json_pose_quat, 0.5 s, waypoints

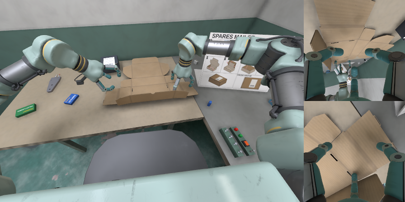R 545 -219 43, 5 -3 -100, -93 -37 -3, 120, tips 0 -68 146, 58 34 147, -59 35 146. L 529 141 129, 34 -50 -80, 73 67 -11, 59, tips 0 37 140, 33 -19 139, -32 -19 139. Base. Head -6 52. Camera 101 -7 483, 61 -7 -79, -11 -99 0
{"right": {"position": [0.545, -0.219, 0.043], "rotation": [0.001, -0.827, 0.562, -0.029], "gripper": 0.120, "thumb": [0.000, -0.068, 0.146], "index": [0.058, 0.034, 0.147], "middle": [-0.059, 0.035, 0.146]}, "left": {"position": [0.529, 0.141, 0.129], "rotation": [0.265, 0.367, 0.875, -0.173], "gripper": 0.059, "thumb": [0.000, 0.037, 0.140], "index": [0.033, -0.019, 0.139], "middle": [-0.032, -0.019, 0.139]}, "base": [0.000, 0.000, 0.000], "head": [-0.106, 0.906]}

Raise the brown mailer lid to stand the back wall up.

{"right": {"position": [0.532, -0.285, 0.027], "rotation": [-0.031, -0.874, 0.484, -0.018], "index": [0.059, 0.035, 0.147]}, "left": {"position": [0.620, 0.144, 0.111], "rotation": [0.302, 0.208, 0.881, -0.299], "middle": [-0.033, -0.019, 0.140]}}
